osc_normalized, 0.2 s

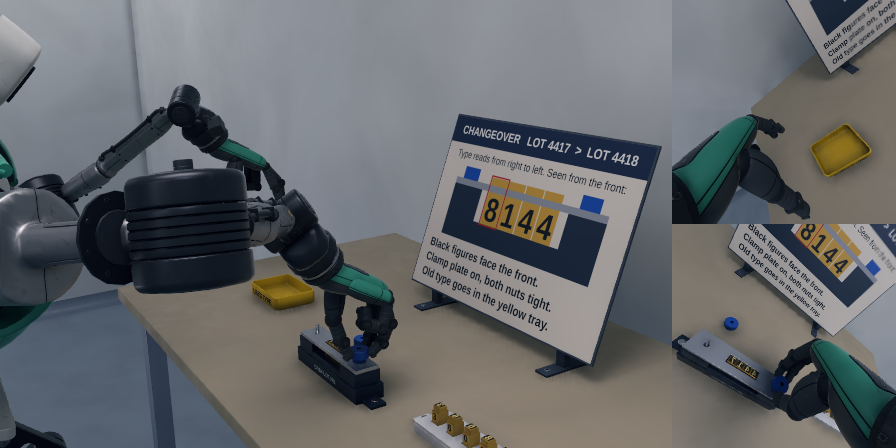R 496 -204 69, 0 0 -100, 100 0 0, 18, tips 13 31 124, 24 64 125, 5 64 125, -9 41 58, -21 41 53. L 541 250 158, 0 0 -100, -100 0 0, 96, tips 15 12 123, 23 -106 124, 6 -106 125, -10 -40 66, -21 -39 60. Base. Camera 11 -1054 511, 46 85 -27, 88 -48 -4

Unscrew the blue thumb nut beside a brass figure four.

[0.000, -0.001, 0.004, -0.008, -0.015, 0.518, 0.94, 0.000, 0.000, 0.000, 0.000, 0.000, 0.000, 0.000, 0.000, 0.000, -0.003, 0.005, -0.009, 0.000, 0.001, -0.006, 0.000, 0.000, 0.000, 0.000, 0.000, 0.000, -1.00, 0.000, 0.000, 0.000, 0.000, 0.000, 0.000, 0.000, 0.000, 0.000, 0.000, 0.000, 0.000, 0.000, 0.000, 0.000, 0.000, 0.000, 0.000]
